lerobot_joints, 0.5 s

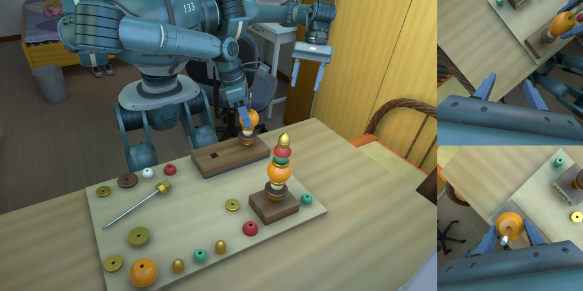R joints 108 -2 -106 107 -94 56 53, 334 140 929, 18 29 -94, 86 -51 1, 55. L joints 125 111 -113 133 -81 83 -25, 306 357 969, 27 -32 -91, -77 -64 0, 59. Torso joints 361. Base. Camera 958 -255 1404, -71 34 -62, 44 90 0
{"right_j1.pos": 108.0, "right_j2.pos": -1.9, "right_j3.pos": -106.2, "right_j4.pos": 107.1, "right_j5.pos": -94.0, "right_j6.pos": 56.1, "right_j7.pos": 52.6, "right_grip.pos": 50, "left_j1.pos": 125.1, "left_j2.pos": 110.7, "left_j3.pos": -112.6, "left_j4.pos": 133.0, "left_j5.pos": -81.0, "left_j6.pos": 83.2, "left_j7.pos": -24.8, "left_grip.pos": 54, "t1.pos": 360.9, "forward.pos": 0.0, "left.pos": 0.0, "turn_left.pos": 0.0}

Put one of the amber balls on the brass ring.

{"right_j1.pos": 108.1, "right_j2.pos": -1.8, "right_j3.pos": -106.2, "right_j4.pos": 107.3, "right_j5.pos": -94.0, "right_j6.pos": 56.1, "right_j7.pos": 52.6, "right_grip.pos": 64, "left_j1.pos": 125.1, "left_j2.pos": 110.8, "left_j3.pos": -112.6, "left_j4.pos": 133.0, "left_j5.pos": -81.0, "left_j6.pos": 83.2, "left_j7.pos": -24.8, "left_grip.pos": 54, "t1.pos": 361.0, "forward.pos": 0.0, "left.pos": 0.0, "turn_left.pos": 0.0}
